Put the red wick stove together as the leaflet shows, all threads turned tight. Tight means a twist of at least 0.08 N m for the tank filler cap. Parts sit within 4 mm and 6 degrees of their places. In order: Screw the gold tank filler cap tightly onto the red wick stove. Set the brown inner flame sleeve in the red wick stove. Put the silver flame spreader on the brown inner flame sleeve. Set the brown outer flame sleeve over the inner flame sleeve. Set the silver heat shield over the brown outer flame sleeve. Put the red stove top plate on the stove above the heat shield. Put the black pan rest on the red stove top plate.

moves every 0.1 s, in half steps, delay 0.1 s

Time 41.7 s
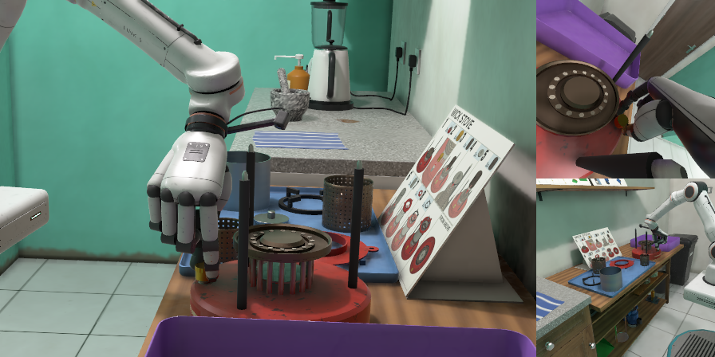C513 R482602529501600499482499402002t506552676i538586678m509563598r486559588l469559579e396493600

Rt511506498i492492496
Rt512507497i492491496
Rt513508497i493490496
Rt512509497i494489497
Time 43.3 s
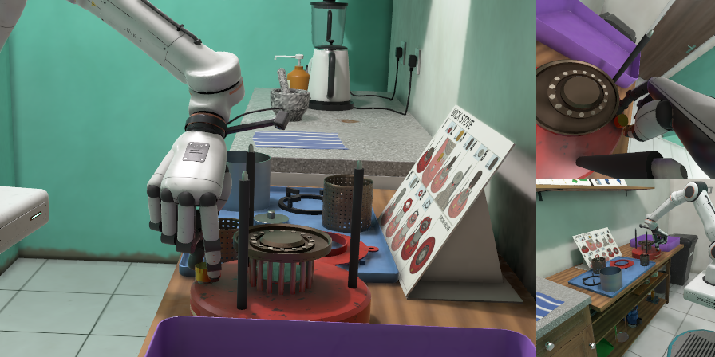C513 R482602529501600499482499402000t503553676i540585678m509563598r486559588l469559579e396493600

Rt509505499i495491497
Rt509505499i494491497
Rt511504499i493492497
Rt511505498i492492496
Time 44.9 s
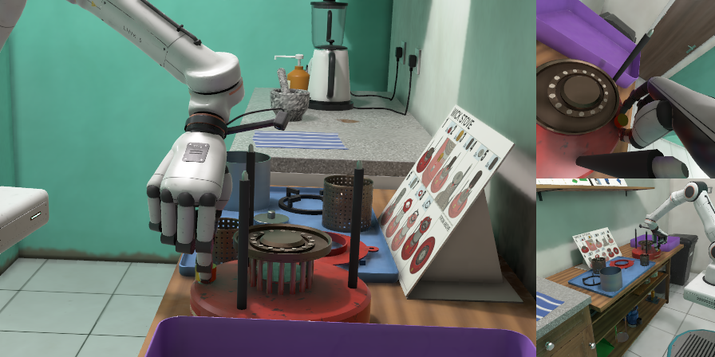C513 R482602529501600499482499402014t509543676i534592678m509563598r486559588l469559579e396493600

Rt498510500i503491499
Rt506511499i496489498
Rt509511499i493488497
Rt509506500i494491498
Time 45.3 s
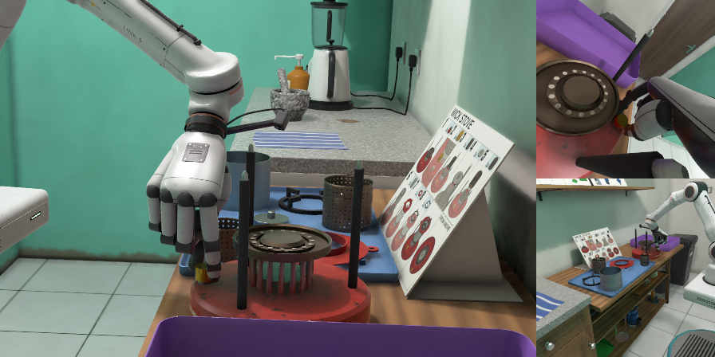C513 R482602529501600499482499402000t504554676i540585678m509563598r486559588l469559579e396493600

Rt509505500i494491497
Rt510505499i494492497
Rt511505498i493492496
Rt512505497i492491496
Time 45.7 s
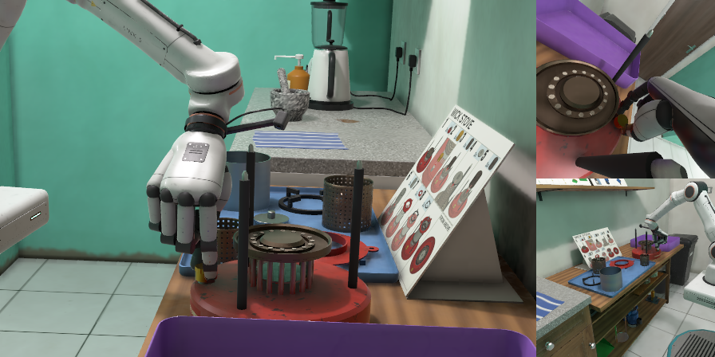C513 R482602529501600499482499402004t507551677i536587679m509563598r486559588l469559579e396493600

Rt513506497i492491496
Rt512508497i492490496
Rt511510497i494489496
hold
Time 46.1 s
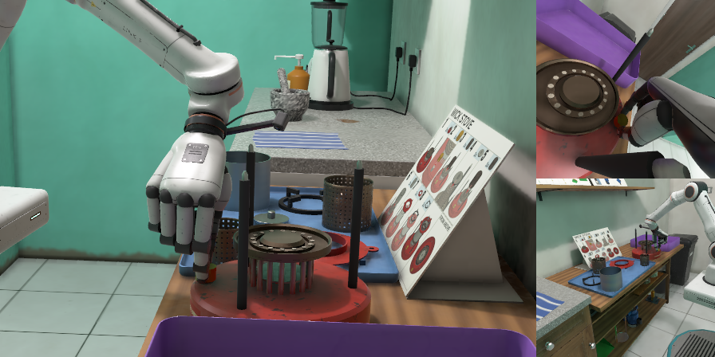C513 R481602529501600499482499402011t518545676i525591678m509563598r486559588l469559579e396493600

Rt503499500i498500500
Rt501496500i499503500
Rt500495500i500504500
Rt495498499i505502499
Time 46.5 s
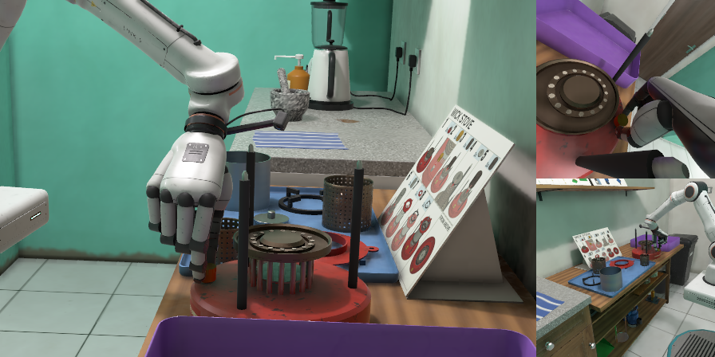C513 R482602529501600499482499402016t521542676i522594678m509563598r486559588l469559579e396493600

R498500500t487502500i512498500
Rt482507500i516493500
Rt485509500i514491500
Rt494509499i506491499
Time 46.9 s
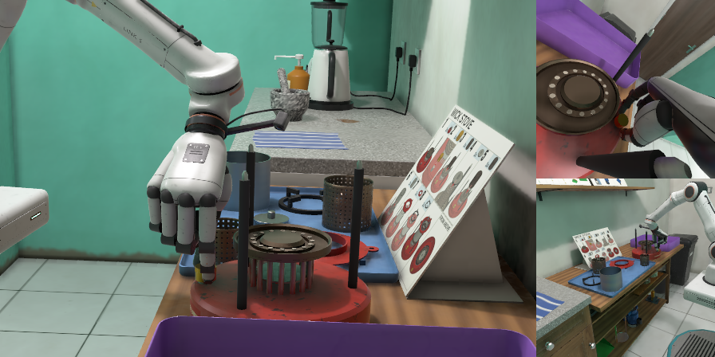C513 R482602529501600499482499402011t505545677i537590678m509563598r486559588l469559579e396493600

Rt503510499i498490498
Rt508511499i494488498
Rt510507500i494490498
hold
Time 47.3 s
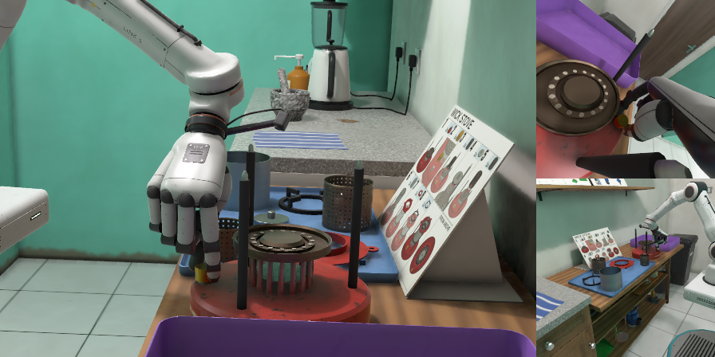C513 R482602529501600499482499402000t504553676i540584678m509563598r486559588l469559579e396493600

Rt510505499i494492497
Rt510505498i493492496
Rt512506498i492492496
Rt513506497i492491496
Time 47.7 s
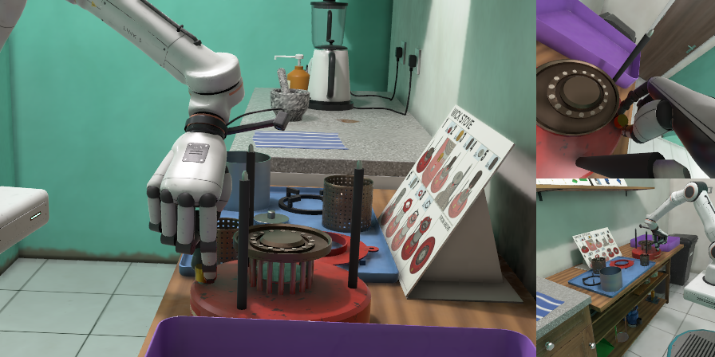C513 R482602529501600499482499402005t508550676i535588678m509563598r486559588l469559579e396493600

Rt513507497i492491496
Rt513509497i493490496
Rt513510498i495489497
Rt509510497
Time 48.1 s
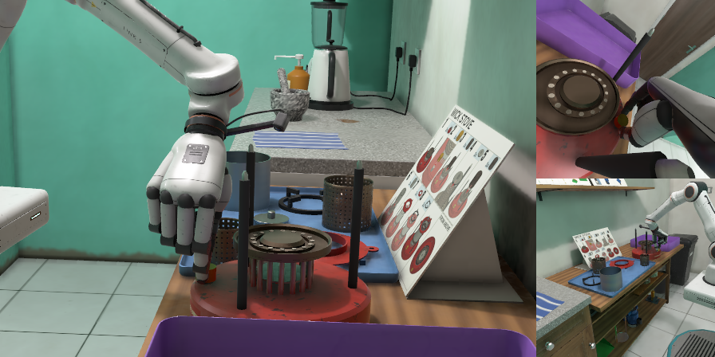C513 R481603529500600499483499402010t514546676i524591678m509563598r486559588l469559579e396493600

Rt507504498i499494498
Rt506497500i499502499
Rt505494501i499505500
hold
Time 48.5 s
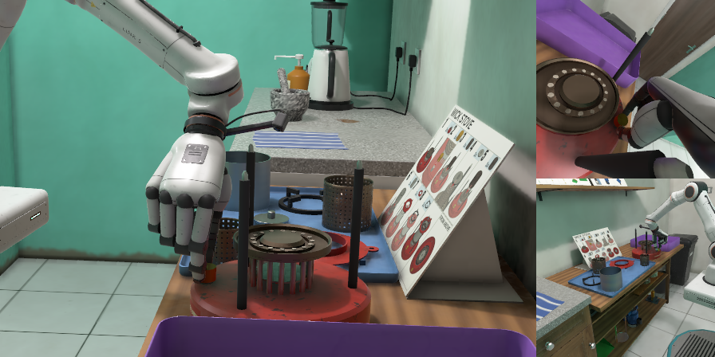C513 R481603529500600499483499402014t520543676i522593677m509563598r486559588l469559579e396493600

Rt501497500
hold
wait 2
Rt500499501i500499500m500498505r500499502l500499502
Rm499498506r500497505l501498504
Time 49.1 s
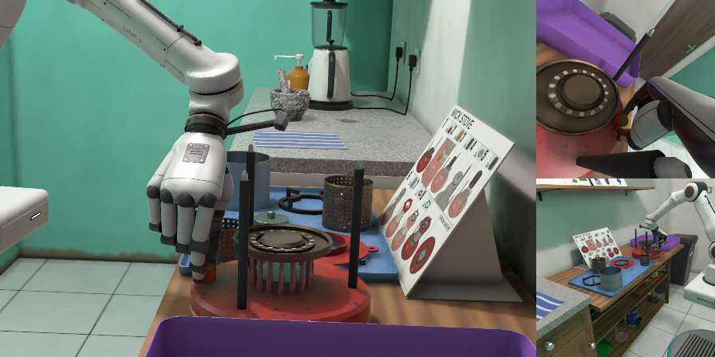C513 R482602529501600499482499402019t521540676i521595678m509563598r486559588l469559579e396493600

Ri500500501m499499506r500498505l501497505
Rt500505500i500496500
Ri500495500
Rt500505500i500494500
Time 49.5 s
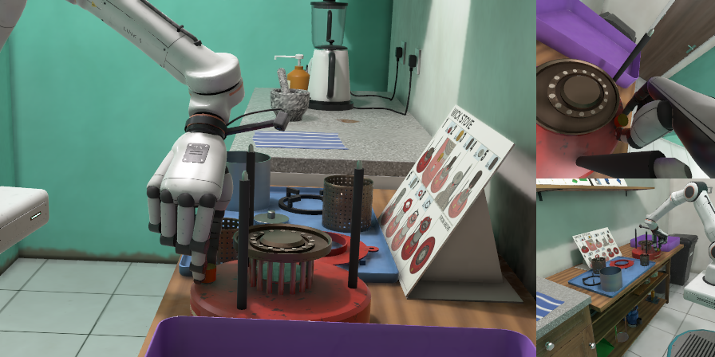C513 R482602529501600499482499402015t521541677i522594678m509561605r486557594l470555585e396493600

Rt500501499i500497499
Rt501511497i501488496m500500498r500501497l500501497
Rt502519494i503480493m500500495r500500496l501500496
R498498502500502500500t502523493i503477493r500500496l501501496
R498496502500506500500t503525492i504475492m500500495r500500496l501501496
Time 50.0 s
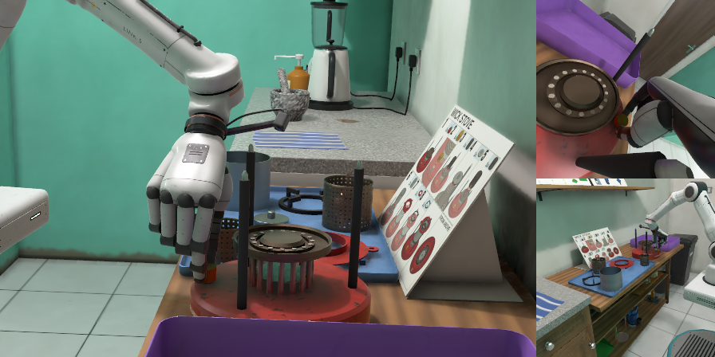C513 R482603529501600499482499402011t521544676i522591677m509562601r486557590l470556582e396493600

R498496502500510500500t503526491i504474491m500500496r500500496
R498496502500510500500i504473491m500500496r500501496l501501497
R498496500500510500500t503525492i504474491m500500496r499501496l500501497
R498496500500510500500t504524492m500500496r499501496l500501497
